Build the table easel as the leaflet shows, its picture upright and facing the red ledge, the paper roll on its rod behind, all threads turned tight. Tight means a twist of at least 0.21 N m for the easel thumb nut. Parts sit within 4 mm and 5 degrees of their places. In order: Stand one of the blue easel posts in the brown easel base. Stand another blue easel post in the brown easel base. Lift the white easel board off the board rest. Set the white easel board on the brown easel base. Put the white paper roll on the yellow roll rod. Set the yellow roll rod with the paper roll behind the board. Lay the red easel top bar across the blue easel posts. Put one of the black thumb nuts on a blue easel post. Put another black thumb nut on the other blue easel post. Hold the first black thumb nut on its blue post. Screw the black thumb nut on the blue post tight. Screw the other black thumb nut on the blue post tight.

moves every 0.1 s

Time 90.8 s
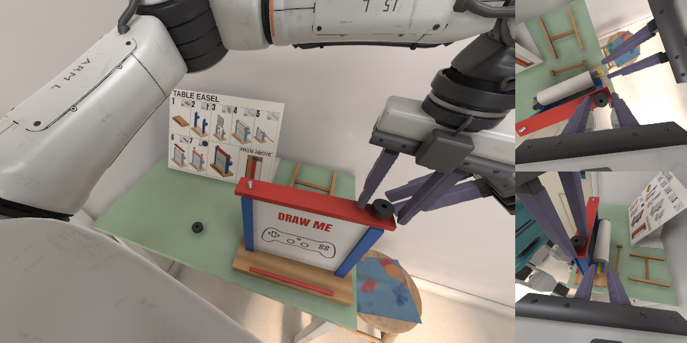C545 R566581307430570510527513595028e622539225 L552571296500600500586500449050e481509317

R504499491502497499500 L500488500
R508497482504493498500 L498476499500499499508
R510495476505491497500 L490472495497498499500
R511495475506491497500 L480476492494497499500
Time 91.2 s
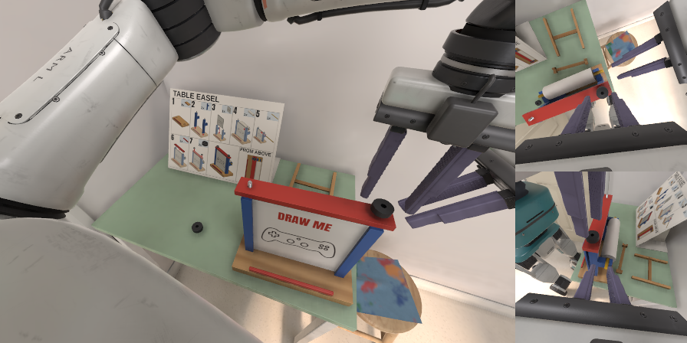C545 R570579299431572508518506598028e624538220 L549561295501600497587498451051e478506317

R511495475506489497500 L467488490493496498500
R511495475506488496500 L456499489494495499500
R510495475507489496500 L451508491495496500500
R511496476507489496500 L451514493496497500500
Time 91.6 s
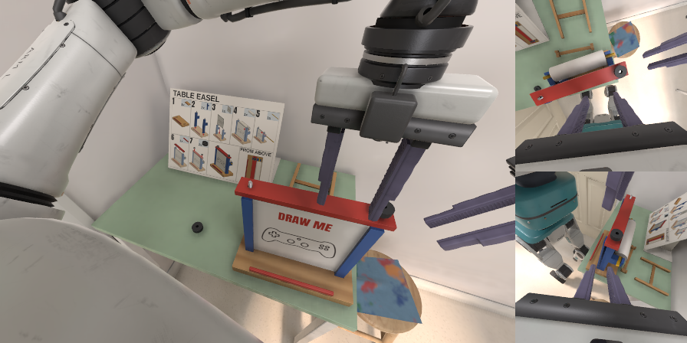C545 R575577288435575505501495600028e626538212 L530561291504599489590492457058e462507324

R511498478506488497500 L452517496496497500500
R510499479506488497500e502495487 L453519500496497500500
R510500480507489496500 L454521503497497501500e452515505
R510499481507489496500 L454522504498498501500e452514501
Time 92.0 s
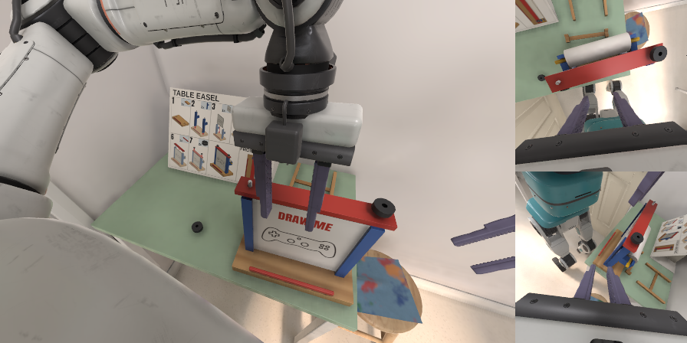C545 R579576278438579502483485597028e627536204 L510570291505599485592490461058e440514328

R510500483506488496500 L455523506499498501500
R510501484506488496500 L457526510499497501500
R510501484507489497500 L459526513499497501500
R509501484507489497500 L459526514499498501500
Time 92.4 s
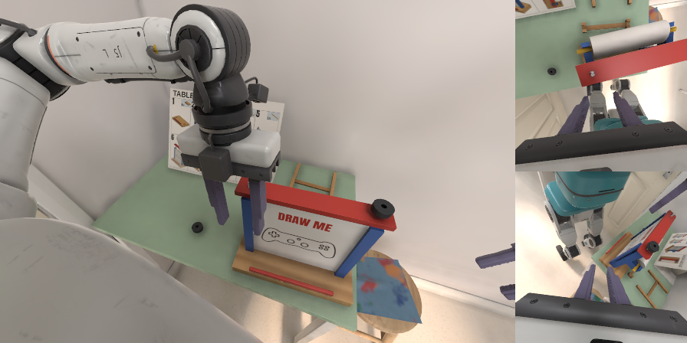C545 R584577271442582500466476591028e628536198 L491581296506599484593489465058e418523325

R509501485506489496500 L460527516500497502500
R508501486506488496500 L462528519501497502500
R508502487507488496500 L465529521501497501500
R508502488507489496500 L466530522501497501500
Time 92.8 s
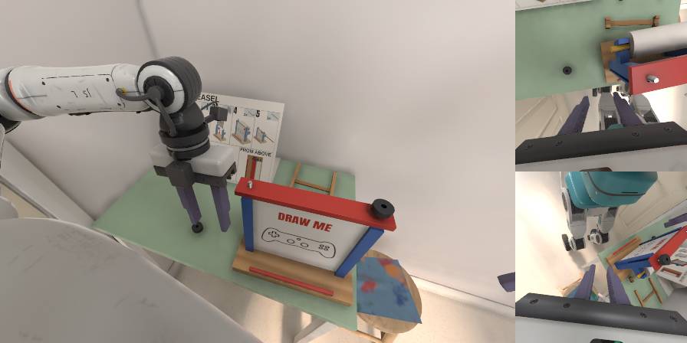C545 R587577265448585499449469580028e628536193 L475594304505599484595490470058e398533316

R508501489506489496500 L468531524502497502500
R507500489506489497500 L470531526503497502500
R506501491506490497500 L472533528504496502500
R506501491506490497500 L475534528505496502500
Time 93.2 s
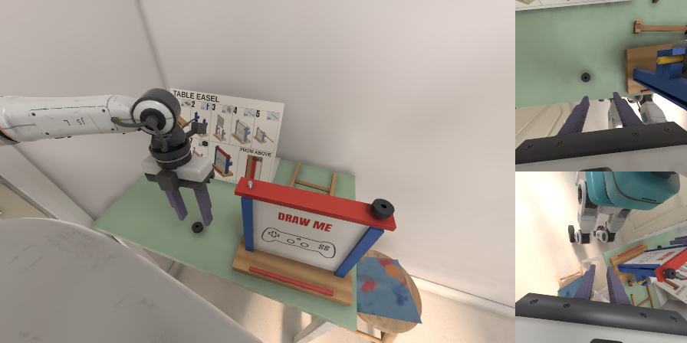C545 R590578261452588500435465568028e628536189 L461608316503599489597494475058e387538306

R505500493505491497500 L479533525506496502500
R504500495504493497500 L484530522507496502500
R502500496503495498500 L490525516507496502500
R502500497502497499500 L495521509506496502500
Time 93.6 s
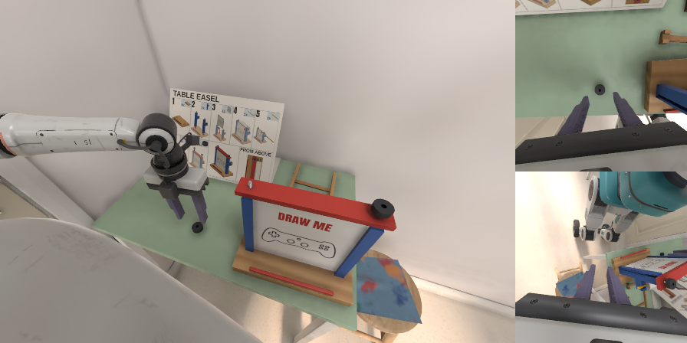C545 R592578258455590500428464559028e628536186 L455621324501600498598499480058e385540302

R501500498501498500500 L498516504504498501500
R501500499501498500500 L500512501
L501506500
L501502500
